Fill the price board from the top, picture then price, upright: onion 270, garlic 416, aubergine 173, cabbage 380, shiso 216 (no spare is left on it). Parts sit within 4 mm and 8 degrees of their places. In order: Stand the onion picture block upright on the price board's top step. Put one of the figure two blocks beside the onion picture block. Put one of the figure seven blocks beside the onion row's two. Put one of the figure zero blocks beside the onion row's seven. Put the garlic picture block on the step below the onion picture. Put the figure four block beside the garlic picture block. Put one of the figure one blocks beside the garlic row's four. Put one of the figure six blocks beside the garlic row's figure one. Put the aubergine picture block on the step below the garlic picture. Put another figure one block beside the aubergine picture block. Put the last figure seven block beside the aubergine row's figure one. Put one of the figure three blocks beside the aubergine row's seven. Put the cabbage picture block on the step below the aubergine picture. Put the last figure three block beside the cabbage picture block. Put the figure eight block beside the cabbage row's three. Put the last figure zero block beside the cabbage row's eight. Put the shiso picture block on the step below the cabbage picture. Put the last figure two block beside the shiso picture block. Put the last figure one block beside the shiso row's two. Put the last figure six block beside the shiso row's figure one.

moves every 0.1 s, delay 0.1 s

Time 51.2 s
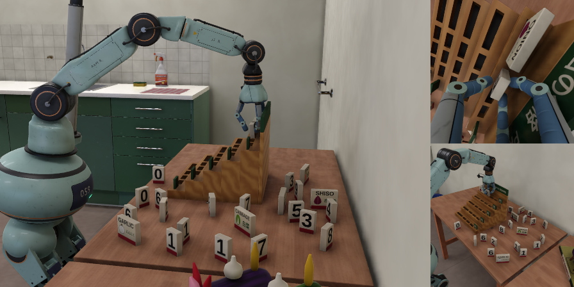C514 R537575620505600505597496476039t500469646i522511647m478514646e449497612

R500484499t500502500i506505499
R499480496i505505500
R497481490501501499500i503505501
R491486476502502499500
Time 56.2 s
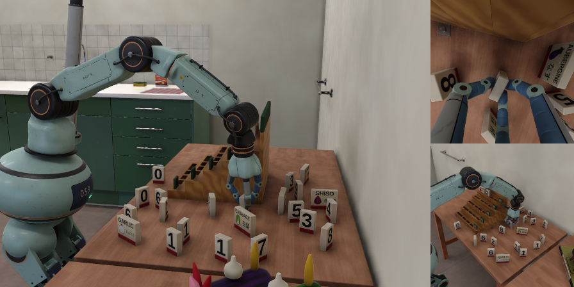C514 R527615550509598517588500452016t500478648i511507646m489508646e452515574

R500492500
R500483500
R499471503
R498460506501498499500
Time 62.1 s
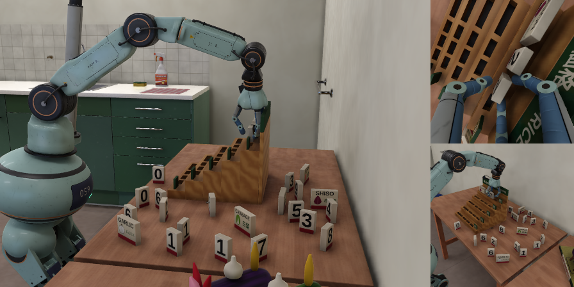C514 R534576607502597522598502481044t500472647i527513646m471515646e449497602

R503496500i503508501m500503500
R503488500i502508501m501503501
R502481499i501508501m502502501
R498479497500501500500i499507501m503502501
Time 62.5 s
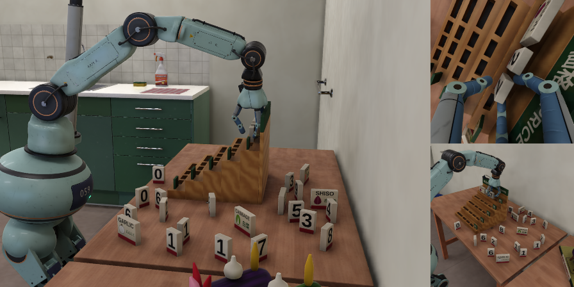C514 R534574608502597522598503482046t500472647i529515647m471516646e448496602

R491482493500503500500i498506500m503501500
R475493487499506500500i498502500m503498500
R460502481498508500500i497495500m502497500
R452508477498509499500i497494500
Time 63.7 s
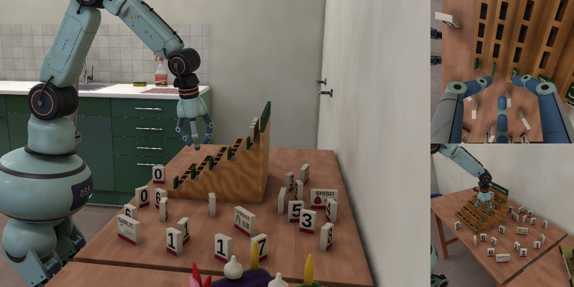C514 R485583583515598513586494450041t500472647i525515647m476514647e411467598

R454524478498509498500
R455524479498508498500
R456525480498508499500
R459524481499508499500
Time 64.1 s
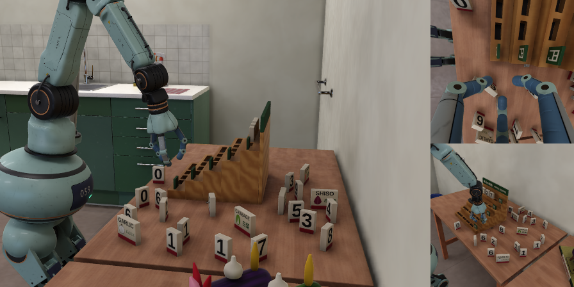C514 R466594574520598509579490439041t500472647i525515647m476514647e406466596

R463522483499507499500
R473517487499505499500
R482511491499503499500
R491506495499502500500
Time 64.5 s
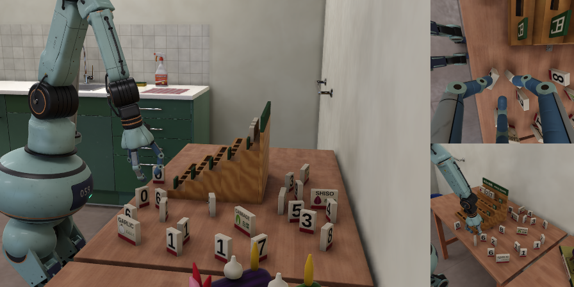C514 R452602567523597506573487432041t500472647i525515647m476514647e406466592

hold
hold
hold
hold
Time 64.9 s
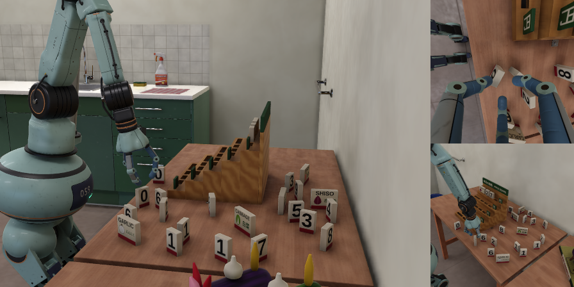C514 R450603567523597505572487432041t500472647i525515647m476514647e406466592

R501507500
R502515500
R501520501
R500522501
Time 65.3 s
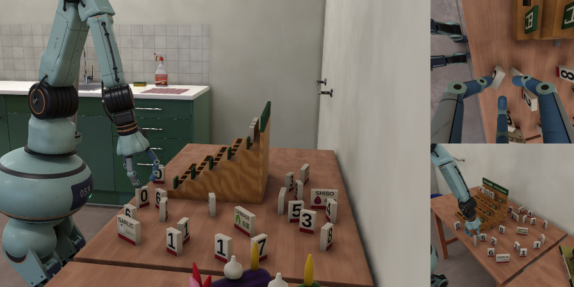C514 R451608567523597505572487432041t500472647i525515647m476514647e411469589

R500519500
R500513500
R500507500
hold
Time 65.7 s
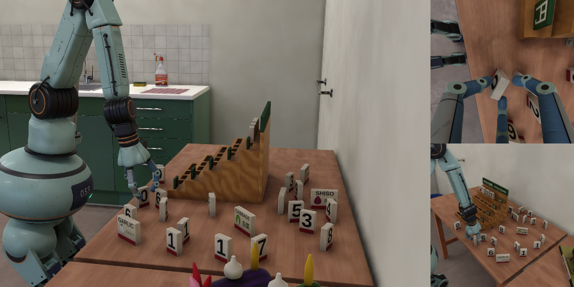C514 R451615567523597505572487432041t500472647i525515647m476514647e416473585

hold
hold
Rt500507500i492495501m508495501
hold
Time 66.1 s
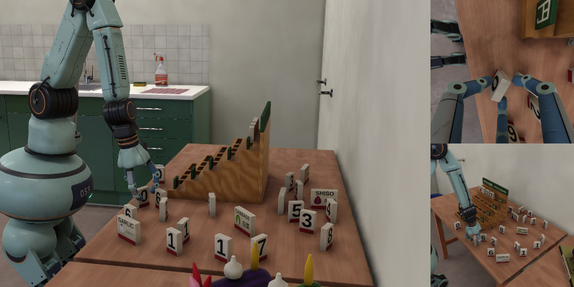C514 R451615567523597505572487432038t500473647i524514647m477514647e416473585

Ri491494500m509495500
Ri493496499m507496499
hold
Rt500502500i495497498
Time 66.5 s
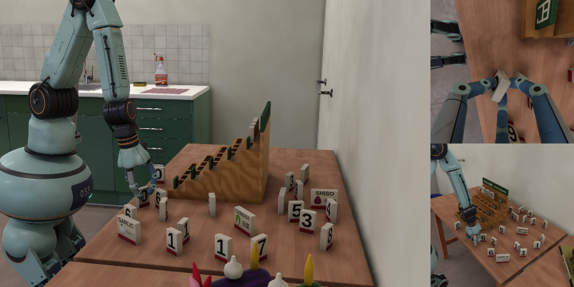C514 R451615567523597505572487432022t500478647i515509648m485509647e416473585

Rt500503499i494496497m503498498
Rt500504499i493496496m504497498
Rt500505498i493495496m505496497
Rt500506498
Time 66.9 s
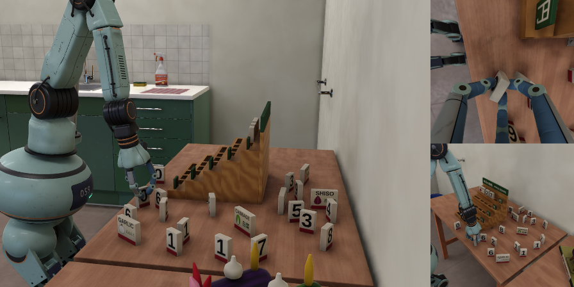C514 R451615567523597505572487432018t500478647i512508646m487508646e416473585

Ri495495497
hold
R500499500
R500491500
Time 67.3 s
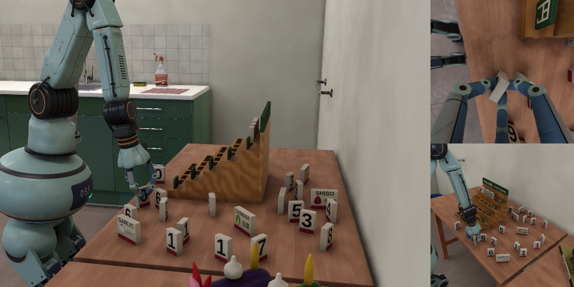C514 R451615567523597505572487432018t500478647i512508646m487507646e416473585

R501482501
R507472507501498499500
R515466513501496500500
R525464517501493500500
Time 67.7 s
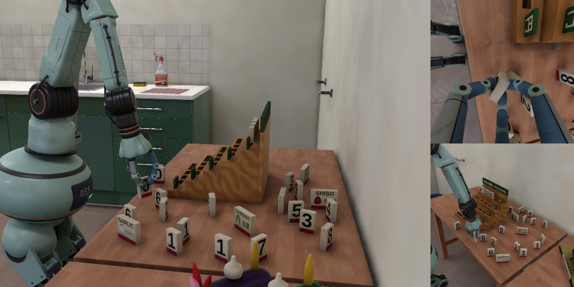C514 R454604570523597506574487434018t500478647i512508646m487507646e407467593

R533465520501492500500
R540467520502491500500
R543470518502491499500
R546472516502491499500
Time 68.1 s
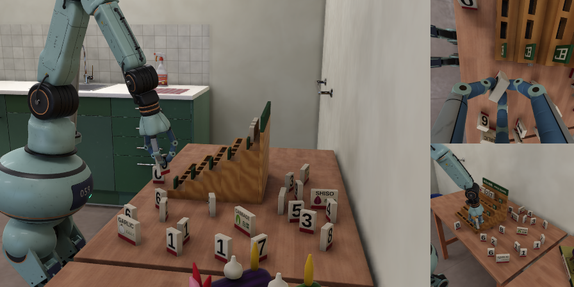C514 R470589578522597511582488444018t500478647i512508646m487507646e404465599

R548474516502490498500
R549475516502490498500
R548475516502490498500
R549475515502490498500
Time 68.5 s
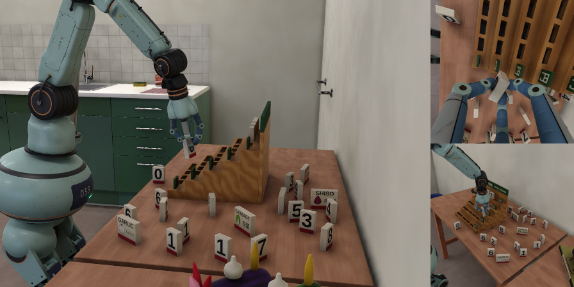C514 R491578585521596516589488456018t500478647i512508646m487507646e411467599

R549477515502490498500
R549477515502490497500
R550477515501490497500
R550479512501490497500
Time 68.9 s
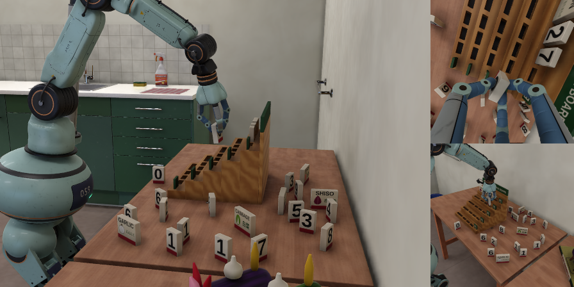C514 R512567591521596521594486470018t500478647i512508646m487507646e422473598

R549484510502490497500
R544495506502491497500
R535507502501492497500
R521513499
